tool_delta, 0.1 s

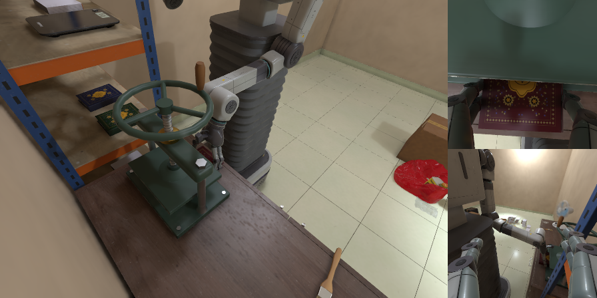R -202 164 876, 84 23 -49, -47 -13 -87, 126, tips 0 -75 146, 12 74 147, -12 74 147. L -35 613 523, -27 92 -29, -70 2 71, 114, tips 0 68 145, 12 -65 147, -12 -62 147. Camera 659, 5 72 69, 100 -7 0

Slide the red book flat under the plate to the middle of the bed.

R500500500500500500500 L499500501500500500504t500502500i500497500m500498500
